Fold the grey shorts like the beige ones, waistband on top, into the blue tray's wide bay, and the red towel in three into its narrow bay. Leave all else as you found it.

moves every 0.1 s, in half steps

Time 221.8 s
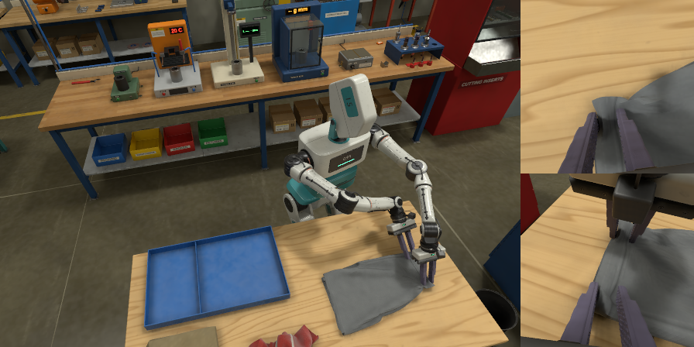C544 R666840448527567431407499463027e583764471 L673841416510590458403500476027e674766518

R504508502503498499496 L505510503503498499496
hold
hold
hold
R502510501503500499495 L504510500501500498494
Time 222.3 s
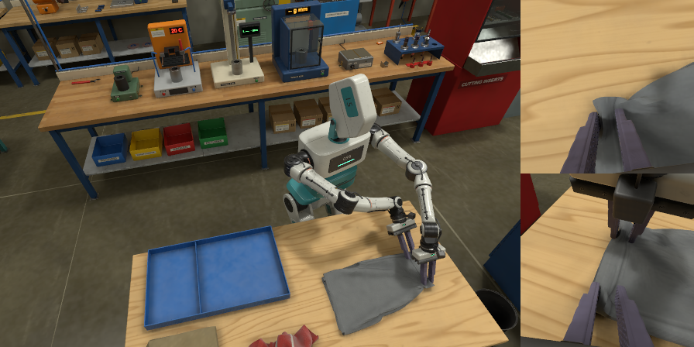C544 R666840447527568431407499463019e583764471 L673841416510590459403500476019e673766518

hold
L504510502
R501502498500500500500 L501502498500500500500
hold
hold
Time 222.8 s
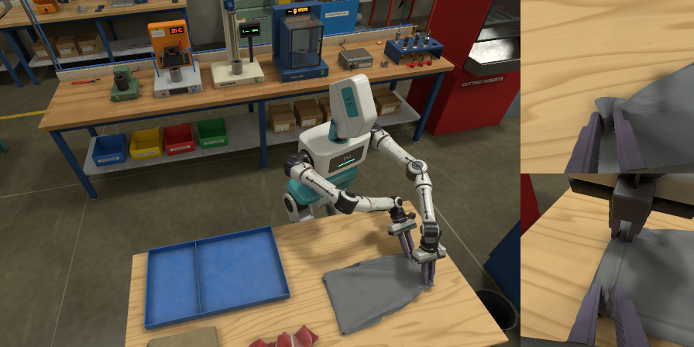C544 R666840447527567431407499463019e583764471 L674840416510590458403500476018e674765518

L500504500
hold
R500504500502500501497
R500506500502500501509 L500506500
R501508498500500500490 L500508500
L500508500
R502506501
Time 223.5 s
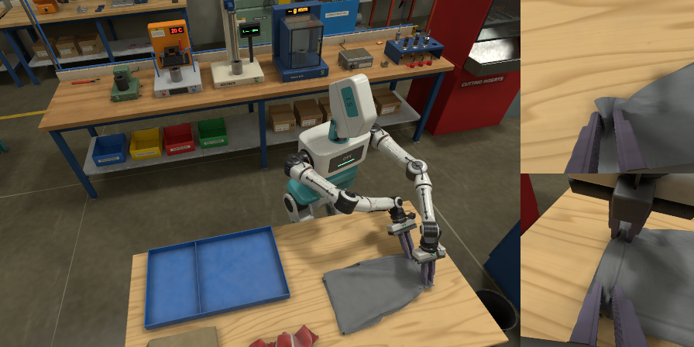C544 R666840447527567431407499463018e583764471 L674841416510590458403500476018e674766518

L500510500
R502508501502498501509
hold
R500508500503500499506 L500510500502500501494
hold
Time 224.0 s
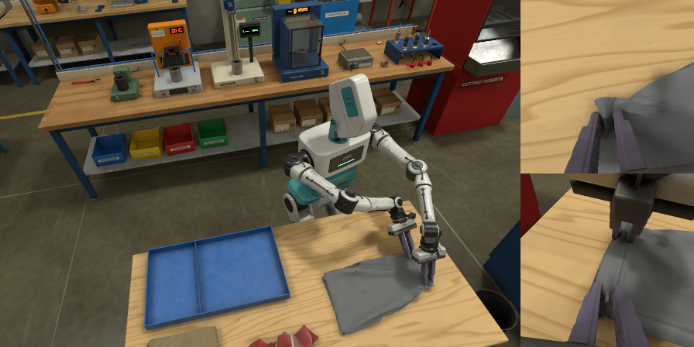C544 R666840447528567431407500463018e583764471 L674841416510590458403499476018e674766518

hold
hold
hold
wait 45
R500508500502500501495 L502512501500500500497
L502510501500500500497
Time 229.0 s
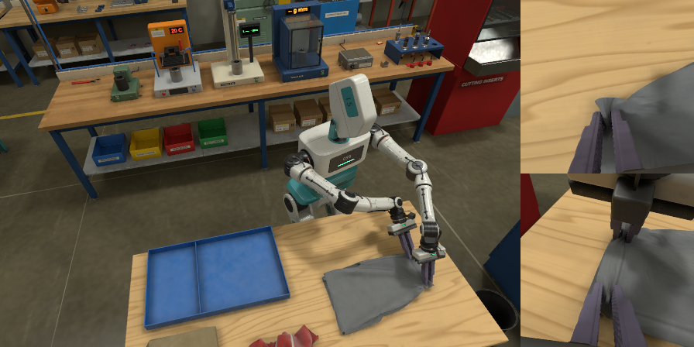C544 R666840447527567431407500463014e583764471 L673841416510590458403499476013e674766518

L502510501503500499506
hold
L500510500502500501490
L500512500
R502508501502500501497 L502514501500500500504
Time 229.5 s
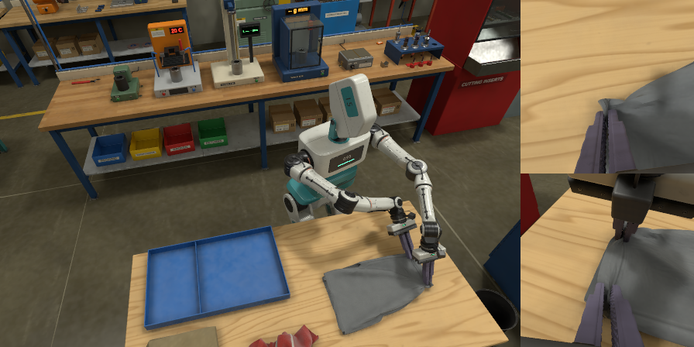C544 R666840447527567431407500463007e583764471 L673840416510590458403499476005e674766518

R502508501502500501505
R501502498500500500500 L501502498
hold
hold
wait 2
R500504500502500501490 L500504500500500500495
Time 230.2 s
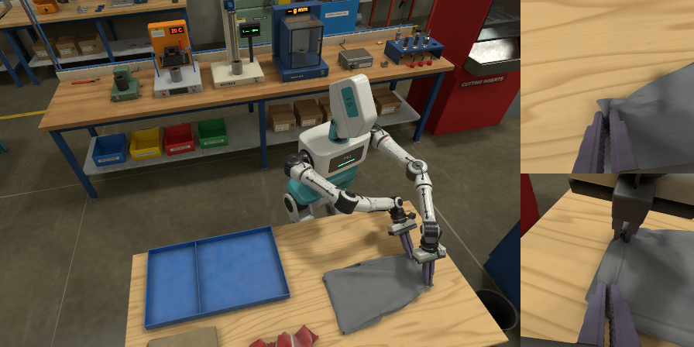C544 R666840447527567431407500463007e583764471 L674840416510590458403500476008e674765518

hold
hold
R500504500500500500500
hold
hold
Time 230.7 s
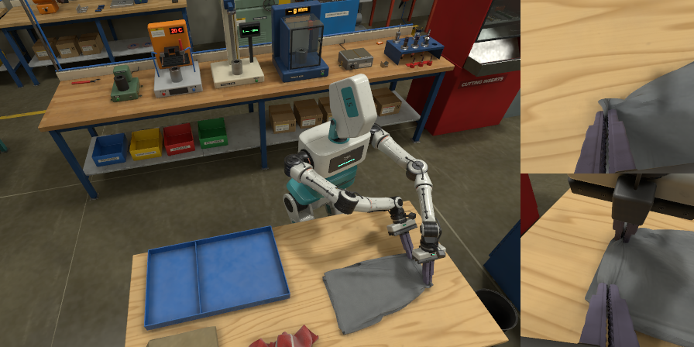C544 R666840447527567431407499463004e583764471 L673840416510590458403500476005e674765518

L501504498
hold
hold
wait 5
R499494502 L498494499
R497484501 L496484498
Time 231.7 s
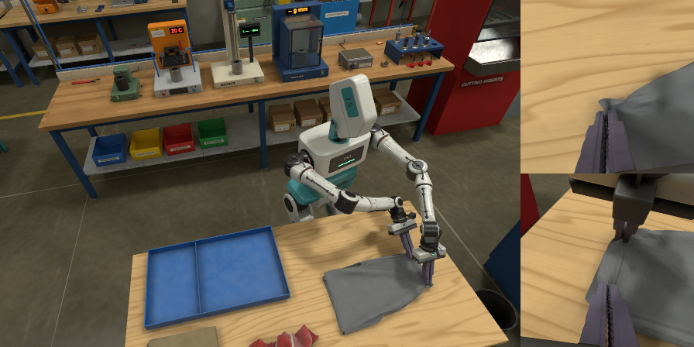C544 R666839447527567431407499463004e583763471 L673839416510590458403500476005e674765518

R496478498 L496478498
R496476498 L496476498
R496476498 L496476498
R496476500 L496476498
R496476500 L496476500
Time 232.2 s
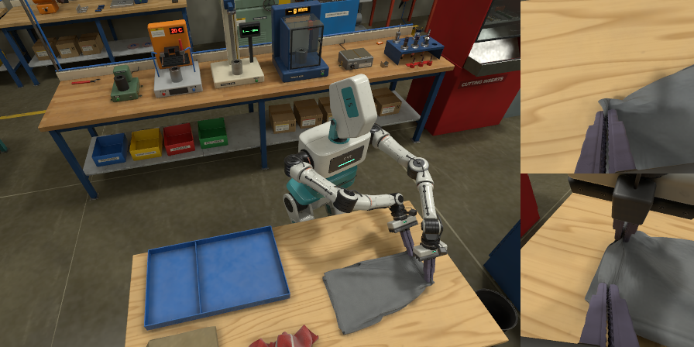C544 R665832446527567431407499463004e581759470 L672833416510590458403500476005e674762518

R496478498 L496478500
R495478497 L496478498
R495478497 L496478498
R497486501 L498486499
hold
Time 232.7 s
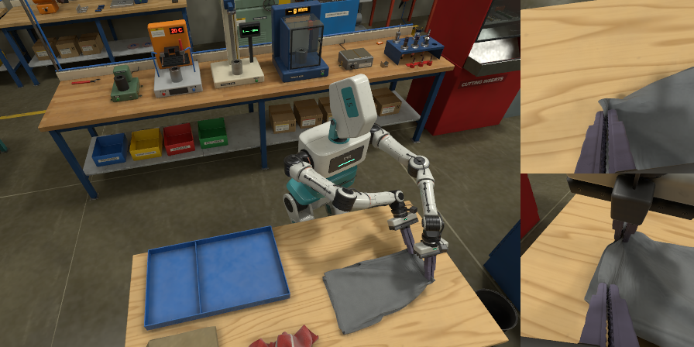C544 R664827446527567431407499463004e579756469 L671828416510590458403500476005e674759518

hold
hold
R491484500501498498500 L491484500498500504500
R482468499505496496500 L484468500498500508500
R478460499506498494500 L481458501498500508500
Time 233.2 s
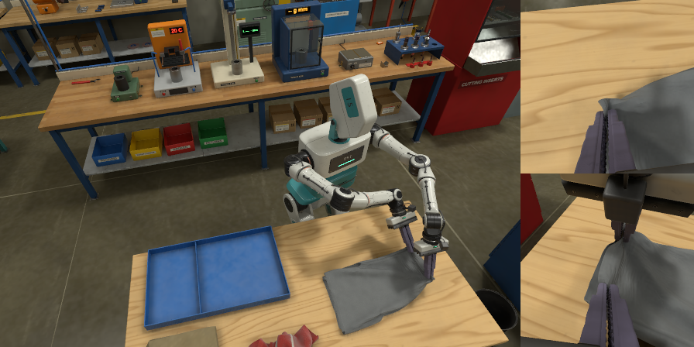C544 R661823446530568433408502462004e576753466 L669824416507590457403496476005e675758519

R478462502505498496500 L478460502498500508500
R479462500504498497500 L480462503498500508500e505478503
R479462500505498496500 L479460500498502508500e503476504
R478462499505498496500 L479460500498502508500
R478462499505496496500 L479462500498500508500
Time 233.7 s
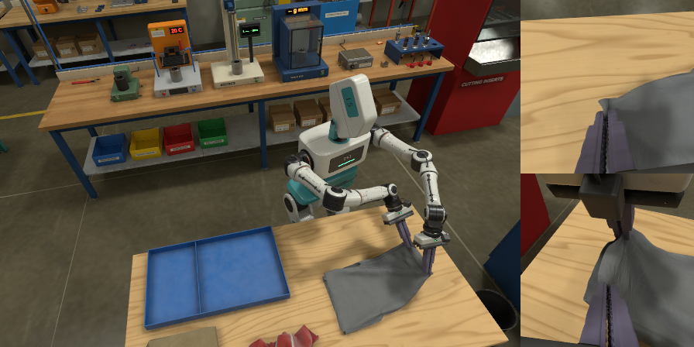C544 R655812446534569436409507460004e567746462 L663813416500590456403489477005e676752520

R479462500505496496500 L481462501498500508500
R479464500505498496500 L481462501498500508500
R479462500505498496500 L481460501498500508500
R478462502506498497500 L481460501498500508500
R478462502505498496500 L479462500500502509500
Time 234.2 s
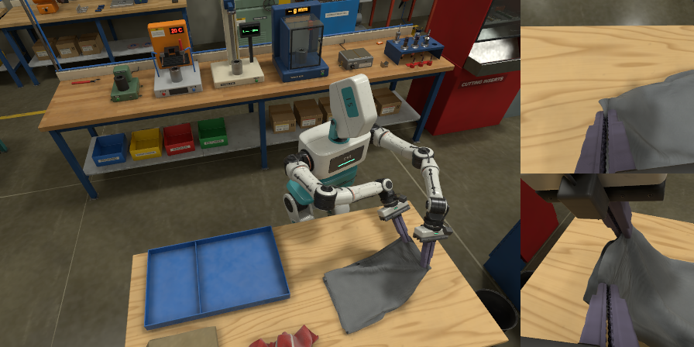C544 R649802446538570440410513458004e557741459 L658802416494589454404482477005e677749521

R479466500504498497500 L481464501498502508500
R488478498 L488476501497500505500
R497492501501498498500
hold
hold
hold
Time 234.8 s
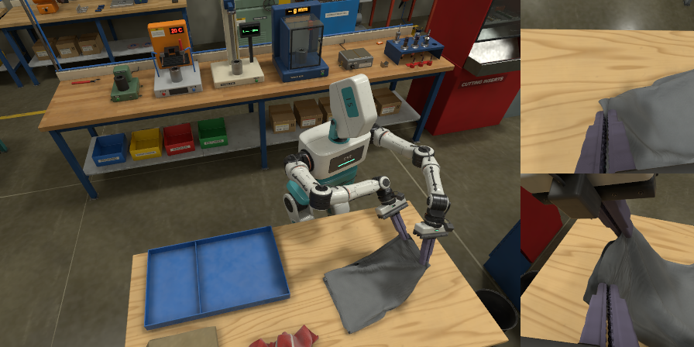C544 R647798446540570441411515457004e552738458 L656798416491588454405478478005e677747521

hold
hold
R488484501504498497500 L490484502500500504500
R478468502506496497500 L480466503499500506500
R475458505509496496500 L476458503498500508500e496478503
R476460507509496496500 L477460506498500508500
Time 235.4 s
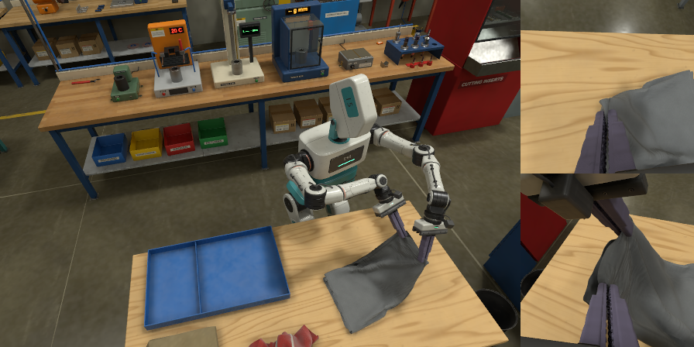C544 R644793447543572445412519456004e545736457 L652793417488587453406475478005e676744521

R477460508507496495500 L478460507498500508500
R478460507507496495500 L478460507500500509500
R477460508507496495500 L480462507500500509500
R477462508509496496500 L480462507497500510500
R477462508509494496500 L479462509497498510500
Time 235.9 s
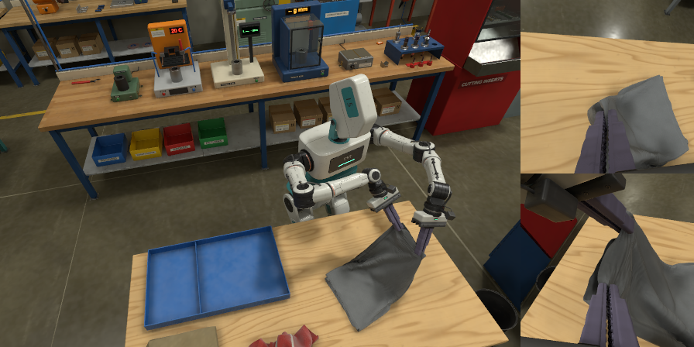C544 R637782449548574452415526454004e534734456 L647782419481586452408467478004e677741523

R479462509507494495500 L479460509498500508500
R478462511507496495500 L481460510498500508500
R480462512507496495500 L482462513500500509500
R481460510507496495500 L482462513500500509500
R481462510509496496500 L483462511498500508500e502482508
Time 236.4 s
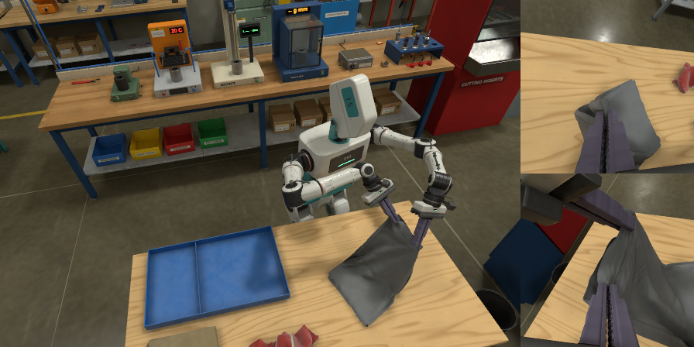C544 R631771451554574460418533453004e524733457 L641772422475583451411460478004e677737524

R480462512509496496500 L484462512498500508500e505480512
R481462515507496495500 L485462515499500511500
R481462515509494496500 L485462515499498511500
R481462515511494497500 L485462515500498509500
R479462514511494497500 L484462517500500509500
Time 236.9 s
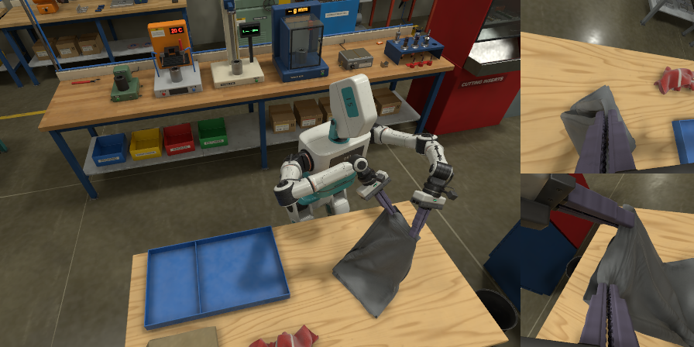C544 R626761455558575469422540452004e517732458 L637761426468581450415453477004e679733527

R480464516510494498500 L484462517500500509500
R480462516512494499500 L485462519500498509500
R479462518513494498500 L485462519502498510500
R481462519511494497500 L484462521502498510500
R482464520511494497500 L484462521500498509500
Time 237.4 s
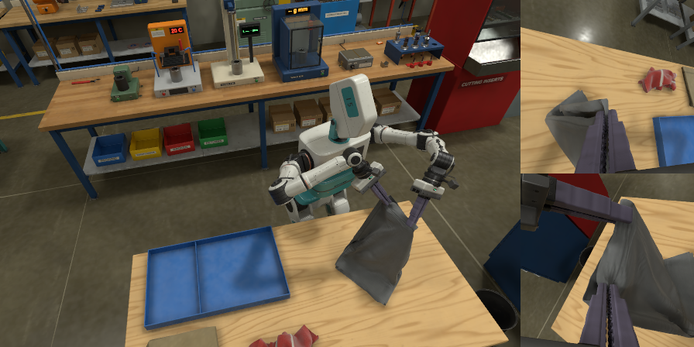C544 R620751460561576479426547452004e513731460 L633751431462578450419446476004e680730530

R484464521513494498500 L488462523500500509500
R486464522513494498500 L490464522501500512500
R488462523513494498500 L490464522501498512500e508486515
R489462524512494499500e499488506 L491462525502498510500
R491462525511494501500e505482507 L493462526502498508500
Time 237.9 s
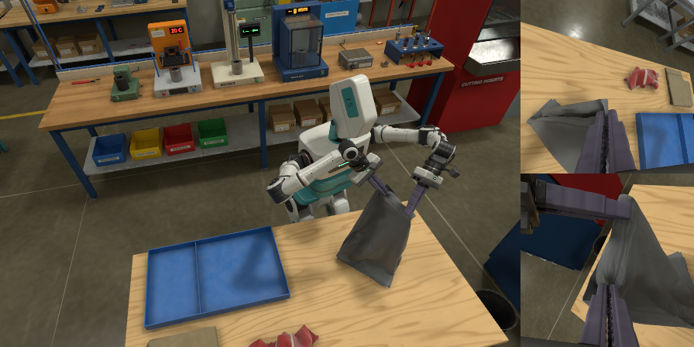C544 R617741466563577492429553454004e512729461 L630741437456575450425439475004e682727533

R494464524511494501500e511482506 L496462525502500508500
R497464523512492502500 L498464524504500509500
R496464525512492502500 L499464527504498509500
R495464527511492501500 L499464527504498509500
R494466524511494501500 L500464525502498508500
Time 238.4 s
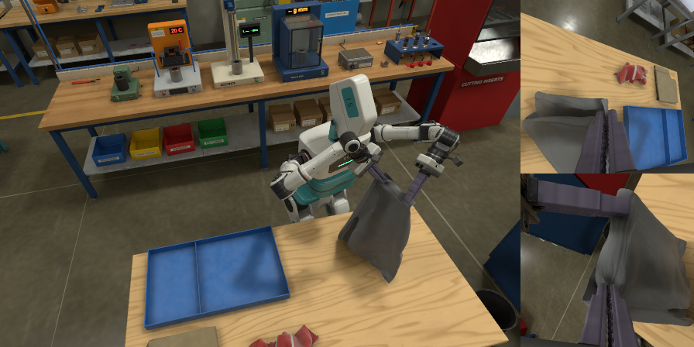C544 R615731472562579504431556455004e515725462 L629731444451573452430434472004e682723536

R497480514 L500478516502500505500
L502494505501500503500
R500500500500498500500
hold
hold
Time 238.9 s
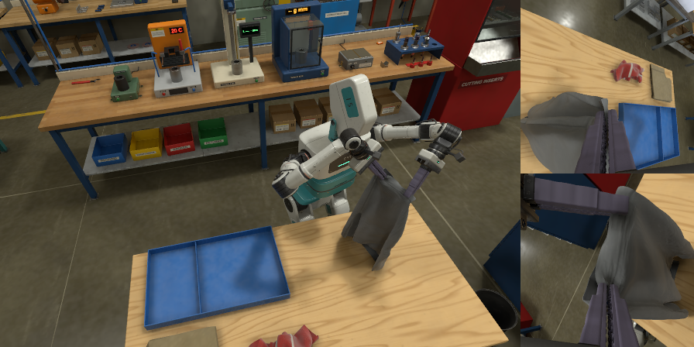C544 R615728474561579507432557455004e517724462 L630728446450572453432433471004e683723537

hold
hold
hold
L500498500
R499494502 L500492500
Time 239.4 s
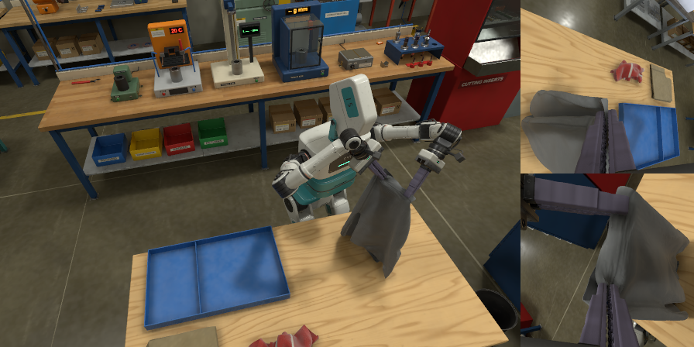C544 R615728474561579507432557455004e517724462 L630728446450572453432433471004e683723537

R499480502e499480502 L500480500e499480502
R499464502e499462502 L500464500e501464503
R499450502e502454501 L499450502e498454499
R500448500e504454502 L500448500e496454498
R500454500e502456501 L501454498e498456499
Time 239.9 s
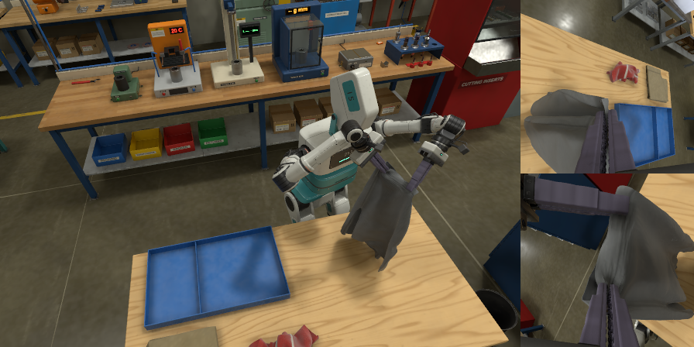C544 R615718474561579507432557455004e517715463 L629718446450572453432433471004e682713537

R499460502e498460499 L500460500e502460501
R499462502e498460499 L500462500e504462502
R500468500e496464498 L502468501e508466502
R500484500e495478497 L502484501e510478503
R500496500
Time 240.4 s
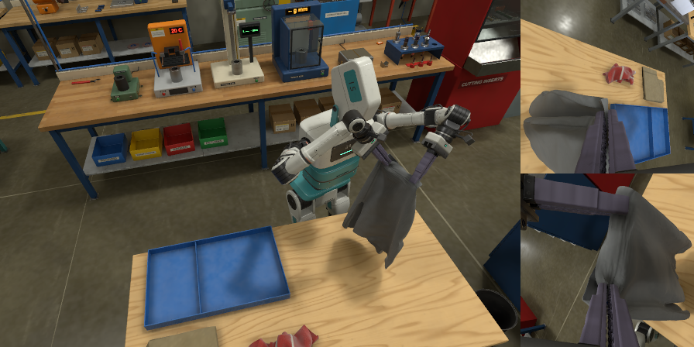C544 R615709474561579507432557455004e517705463 L630709447450572453432433471004e683704537

hold
hold
L498496499
R499498502
hold
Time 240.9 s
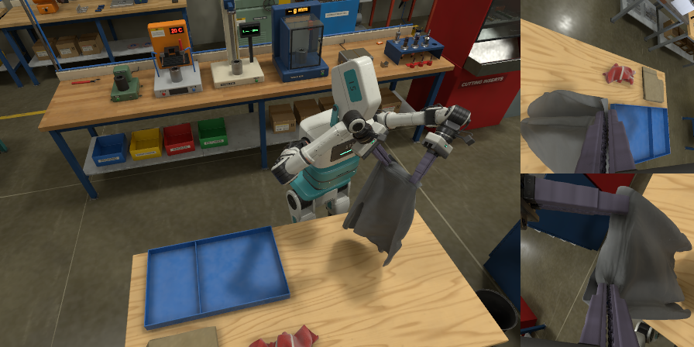C544 R615710474561579507432557455004e517705463 L629710446450572453432433471004e683704537

hold
hold
hold
hold
hold
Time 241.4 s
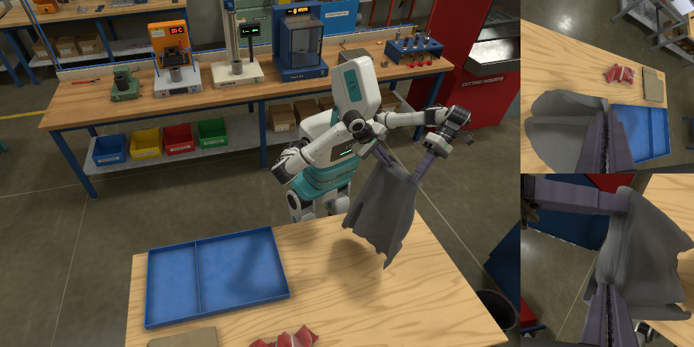C544 R615710474561579507432557455004e517705463 L629710446450572453432433471004e683704537

hold
hold
hold
hold
hold
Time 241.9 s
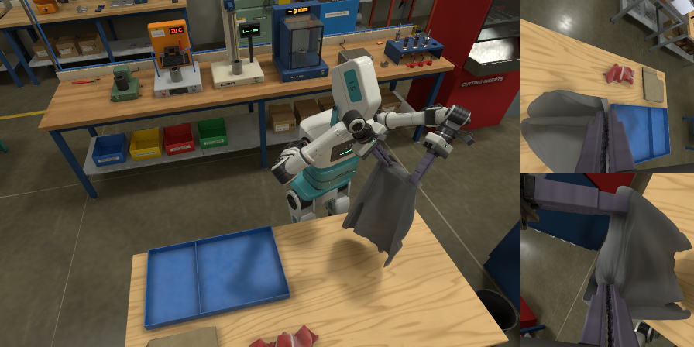C544 R615710474561579507432557455004e517705463 L629710446450572453432433471004e683704537

hold
hold
hold
hold
hold
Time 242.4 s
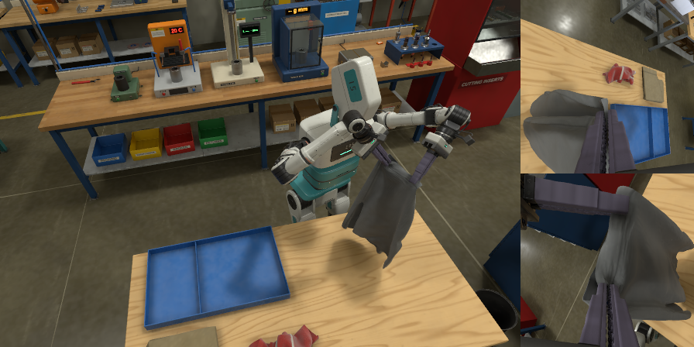C544 R615710474561579507432557455004e517705463 L629710446450572453432433471004e683704537

hold
B499500499
B494500491
B485500475
B475501458
